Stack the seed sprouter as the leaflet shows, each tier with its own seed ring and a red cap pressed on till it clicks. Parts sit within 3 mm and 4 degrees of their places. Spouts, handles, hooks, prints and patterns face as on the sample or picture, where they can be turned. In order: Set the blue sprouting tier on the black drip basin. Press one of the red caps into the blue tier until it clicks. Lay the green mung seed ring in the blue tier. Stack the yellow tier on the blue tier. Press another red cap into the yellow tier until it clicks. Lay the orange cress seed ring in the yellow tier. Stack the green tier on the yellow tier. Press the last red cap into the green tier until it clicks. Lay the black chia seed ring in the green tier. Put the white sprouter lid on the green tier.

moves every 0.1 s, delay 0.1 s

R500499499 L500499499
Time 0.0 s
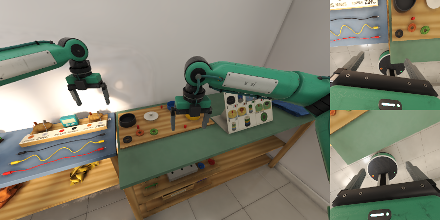C535 R524584337500600499600500510110e615540321 L422572366500600501599500511110e370531289

B501498504
B502494513
L501499499 B505488526
B507481538
B510476550
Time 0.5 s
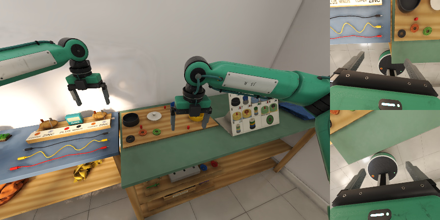C535 R524583337500600499600500510110e615540319 L422572366500600501599500511110e370531291

B512471560
B514468569
B515465575
B516464579
B516463580
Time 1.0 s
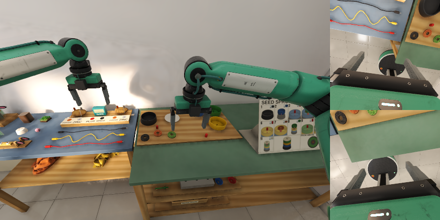C535 R524584337500600499600500510110e615540317 L422572366500600501599500511110e370531292

B516463579
B515464575
B514467570
B512471562
B510476552
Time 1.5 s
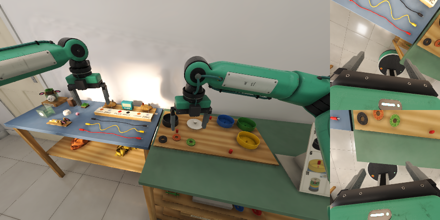C535 R524584337500600499600500510110e615540318 L422572366500600501599500511110e369531292

B508481540
R500499498 B506487528
B503493515
hold
hold
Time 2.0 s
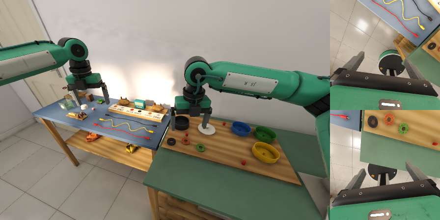C535 R524584337500600499600500510110e614540320 L422572365500600501599500511110e369531289

hold
hold
hold
R510504506500500500460
R521509513500501500460
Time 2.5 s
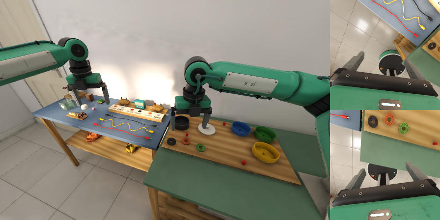C535 R525584337500600499599500510109e615540321 L422572366500600501599500511110e370531289

R533516520500501500460
R539519525500501500460
R542521528501501500460
R543521528501501500481e524513483
R543521528501502500500
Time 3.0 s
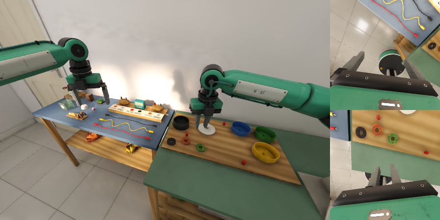C535 R542593350500600499600500508026e626548315 L422572366500600501599500511110e369531289

R543520528
R542521528500501500500
R542521528500501500500
R542521528
R542521528501501499500
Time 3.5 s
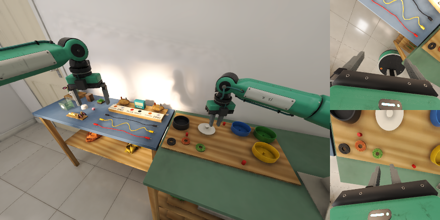C535 R564604365499600499600501506026e635555307 L422572366500600501599500511110e369531289

R542520528501502499500
R542520528e504506496
R542521528501502500500
R542521528
R541520528
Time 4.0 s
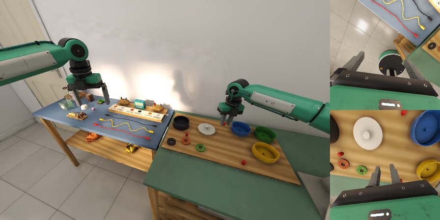C535 R587616380500600499600500503026e639559304 L422572366500600501599500511110e369531289

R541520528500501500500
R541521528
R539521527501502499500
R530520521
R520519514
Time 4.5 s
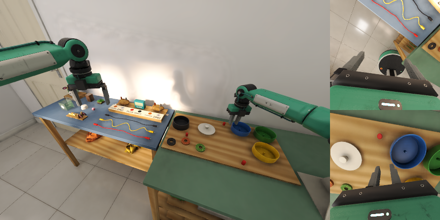C535 R608628395500600499600500501026e637564306 L422572366500600501599500511110e369531289

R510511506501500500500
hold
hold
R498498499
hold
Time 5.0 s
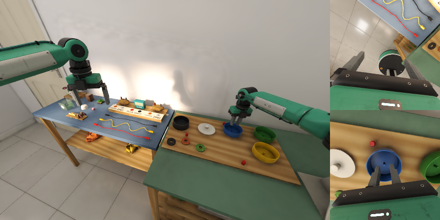C535 R612632397500600500600500501026e635567308 L422572365500600501599500511110e369531289

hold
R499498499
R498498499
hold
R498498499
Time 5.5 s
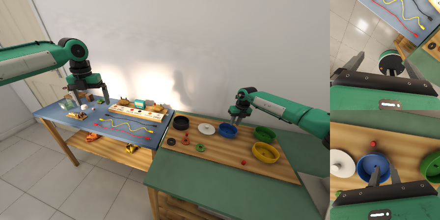C535 R611632398500600500600500501026e635567308 L422572366500600501599500511110e369531289

hold
hold
R504499492500506500500
R508500485500511500500
R511507483500512500500
R508514486500510500500
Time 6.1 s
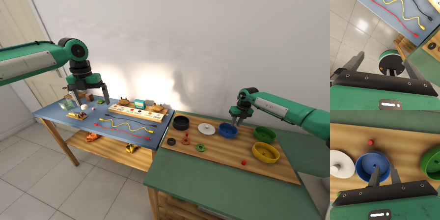C535 R613632395500600500600500493026e637567305 L422572365500600501599500511110e369531289

R505520492500506500500e502504497
R501521497
R500513499500501500500
R499504499
R499498499
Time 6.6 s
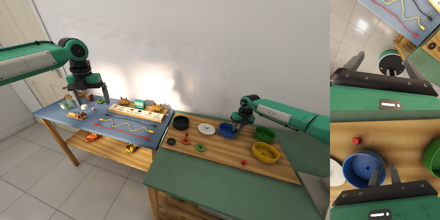C535 R615641391500600500599500483026e639569303 L422572366500600501599500511110e369531289

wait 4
R500498499
hold
hold
hold
R500499499500500500474
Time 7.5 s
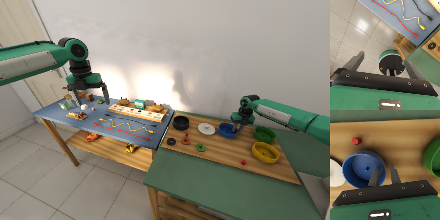C535 R615641392500600500599500483026e639569303 L422572366500600501599500511110e369531289

hold
hold
hold
R498492499
R495480500
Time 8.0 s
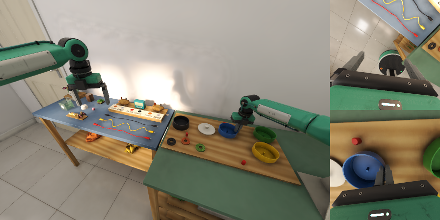C535 R615641391500600500599500483003e639569303 L422572366500600501599500511110e369531289

R485471503
R470469506
R455475511
R448485513
R445493514
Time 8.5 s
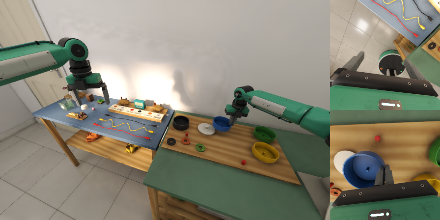C535 R601629395500600500599500483003e636565307 L422572366500600501599500511110e369531289

R445495514
R445494514e466497528
R445494513
R445494513
R445495514
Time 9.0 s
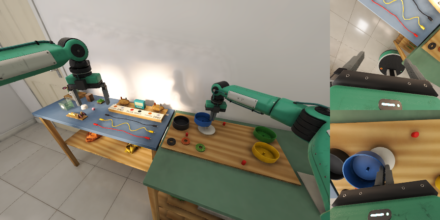C535 R573626403500600500599500483003e620563320 L422572365500600501599500511110e369531289

R446495514
R445496513
R452499512
R463504509
R478506505
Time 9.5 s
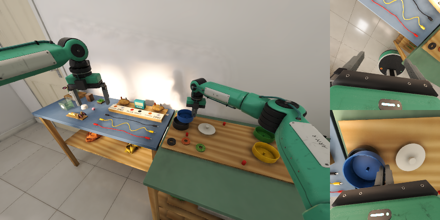C535 R547626410500600499599499483003e599564331 L422572365500600501599500511110e370531289

R491503501
R499500500
hold
hold
R501504500
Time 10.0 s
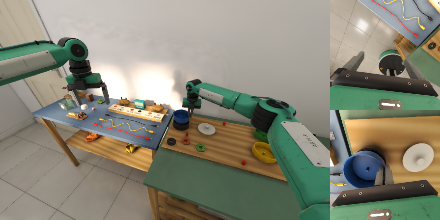C535 R542627411500600500599500483003e593565333 L422572365500600501599500511110e369531289

R502509500
R501513500
R501512499
R500507499
hold
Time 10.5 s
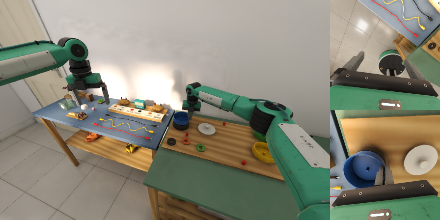C535 R543633412500600500599500483003e593567333 L422572365500600501599500511110e369531289

hold
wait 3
R501499498
hold
hold
R501499499
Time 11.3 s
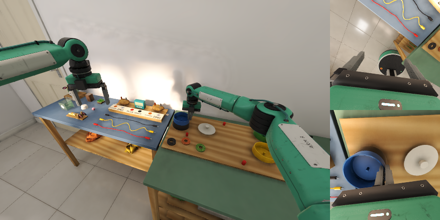C535 R543633412500600500599500483003e593568333 L422572365500600501599500511110e369531289

hold
R501499499500500500531
hold
R500499498
hold
R500497499
R500486499
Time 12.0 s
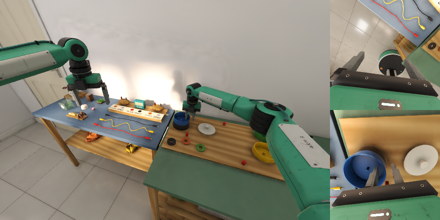C535 R543633411500600500599500483034e593568333 L422572365500600501599500511110e369531289

R500472497
R498460490
R496460480
R492480466
R489507455e525501490
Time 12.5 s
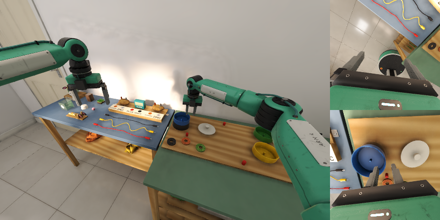C535 R542619408500600500599500483034e597561332 L422572365500600501599500511110e370531289

R489528453e521509491
R490537460
R493538473
R496530486
R499519494
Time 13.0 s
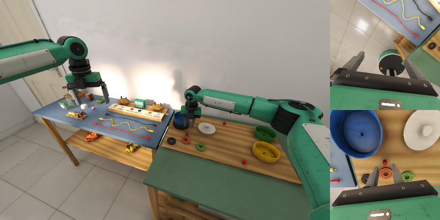C535 R537630388500600500599500483034e607564328 L422571365500600501599500511110e370531289

hold
hold
hold
R500508499
R500517499
R501522499
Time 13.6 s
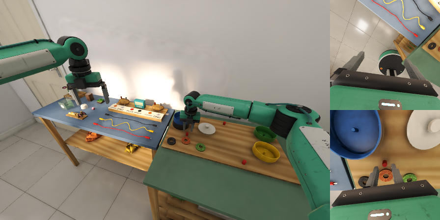C535 R537636387500600500599500483034e607567328 L422571365500600501599500511110e370531289

R501519499
R500512499
hold
hold
hold
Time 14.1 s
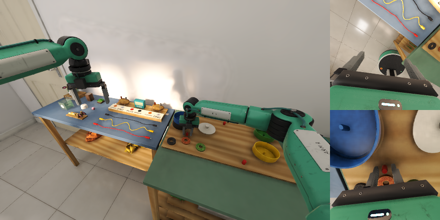C535 R536644387500600500599500483034e606571328 L422571365500600501599500511110e370531289

R501499499501500500466
hold
hold
hold
R500492499
R500481499
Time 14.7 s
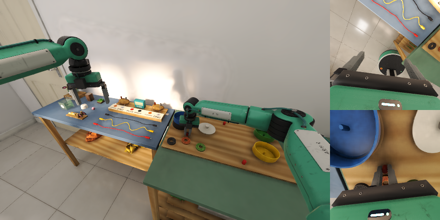C535 R537644387500600500599500483014e607571328 L422571365500600501599500511110e370531289

R500466501
R499455505
R495453516
R492462530
R489473541
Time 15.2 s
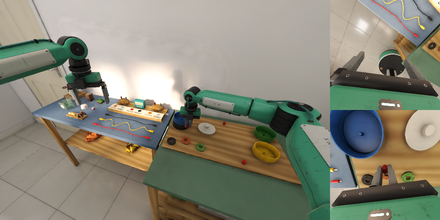C535 R536627390500600501599500483014e605563329 L422571365500600501599500511110e370531289

R488483548500500500500
R489495543
R493508530
R497513516
hold
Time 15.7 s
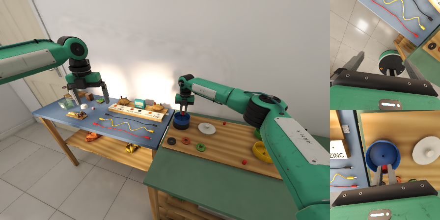C535 R530621411500600499599500483014e585562335 L422571365500600501599500511110e370531289

hold
hold
hold
R500508501
R501517502
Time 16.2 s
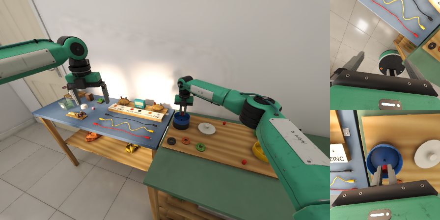C535 R530623413500600500599500483014e583563336 L422571365500600501599500511110e370531289

R501522501
R502521499
R501517498
R501514498
R501511499
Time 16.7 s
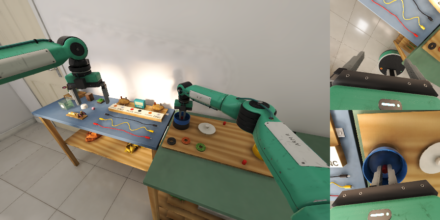C535 R530633414500600500599500483014e582568336 L422571365500600501599500511110e370531289

R501509499
R501510499
R501513499
hold
R501512499
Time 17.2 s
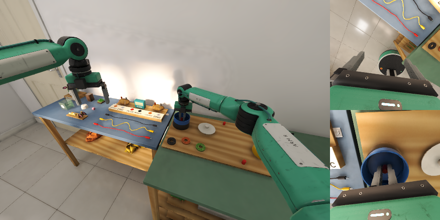C535 R530635415500600501599500483014e581569337 L422571366500600501599500511110e370531290

R501506499
R500499498
R500497498
hold
hold
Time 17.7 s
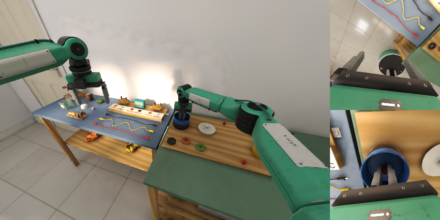C535 R530636414500600500599500483014e581569336 L422571366500600500599500511110e370531289

hold
hold
R501499499
R501499499500500500540
R501499499500500500540
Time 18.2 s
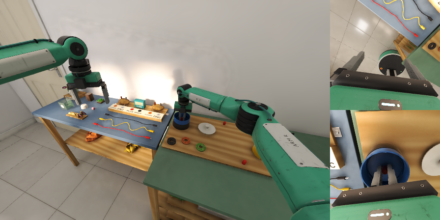C535 R530636413500600500599500483014e581569336 L422571365500600501599500511110e370531289

R500499499500500500540
R500499499500500500520
hold
R501499498
R501492498
